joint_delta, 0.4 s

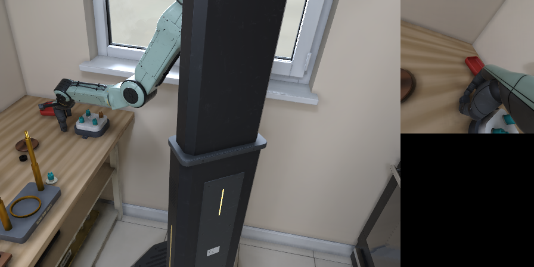R joints -41 22 59 -25 -52 44, 593 374 21, 0 0 -100, 99 12 0, 11, tips 20 34 149, 21 74 150, 8 54 76, -14 52 67. Torso joints 786. Base. Camera -738 393 841, 73 -39 -56, -43 -90 8

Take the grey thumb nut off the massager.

R502497509506497488503t500498500i500502500m500499500r500500500
